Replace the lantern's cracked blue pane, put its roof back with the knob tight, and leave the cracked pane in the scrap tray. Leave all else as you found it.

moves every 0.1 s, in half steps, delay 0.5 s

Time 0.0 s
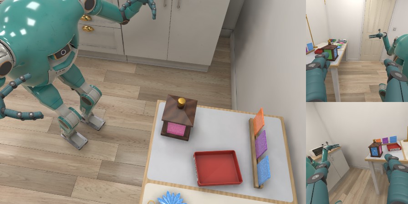C555 R403667369591507541538524411126t500425646i512574647m488574647e318728364 L487671486475507403403499525126t500575645i512426647m488426647e461728556

hold
B500501499
B501503497
B502506493
B503510489
B504513486
B505516483
B506518479
B507521476
B507524473
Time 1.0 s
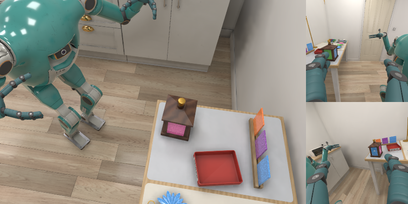C555 R403667370591507540537525411126t500425646i512574647m488574647e318728366 L488671486474507404403499526126t500575645i512426647m488426647e463728556

B508526471
B509529468
B510531466
B511533463
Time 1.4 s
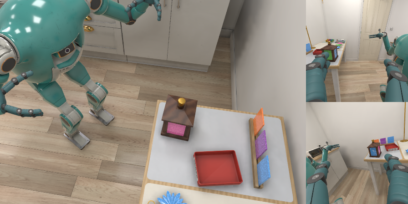C555 R403667373594507535532524408126t500425646i512574647m488574647e318728375 L495671484468507405405499532126t500575645i512426647m488426647e476728555

B512534461
B512535460
B512537459
B512538457
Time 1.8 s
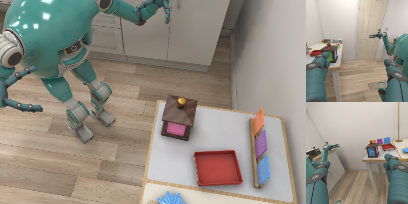C555 R403667378596507526524525406126t500425646i512574647m488574647e319728389 L505671481460507409408499540126t500575645i512426647m488426647e493728553

B513539456
B513539456
B513539456
B513539456
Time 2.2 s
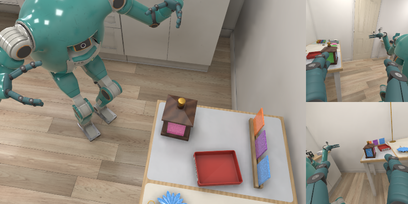C555 R405667384598507516514525404126t500425646i512574647m488574647e321728401 L516671475451507413413499549126t500575645i512426647m488426647e509728549

B514539456
B513539456
B513538457
B512537459
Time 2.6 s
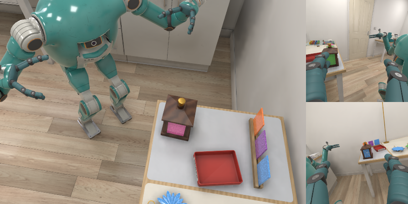C555 R407667392600507501500525403126t500425646i512574647m488574647e328728423 L531671466439507421421499561126t500575645i512426647m488426647e537728538

B512535460
B511534462
B511532464
B510531466
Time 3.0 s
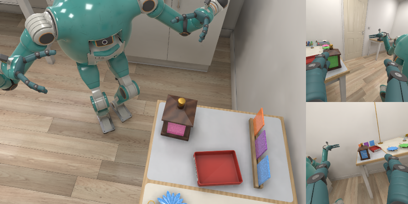C555 R410667398599507488487525404126t500425646i512574647m488574647e336728440 L543671455429507430430499571126t500575645i512426647m488426647e559728526

B509528468
B508526470
B507524473
B507521477
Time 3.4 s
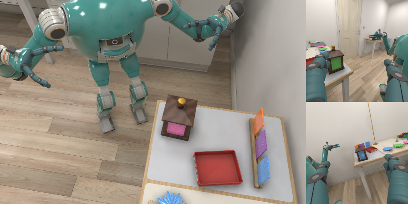C555 R414667404597507477476525406126t500425646i512574647m488574647e345728453 L552671445421507439439499579126t500575645i512426647m488426647e576728514

B506518480
B505515483
B504512486
B503509489
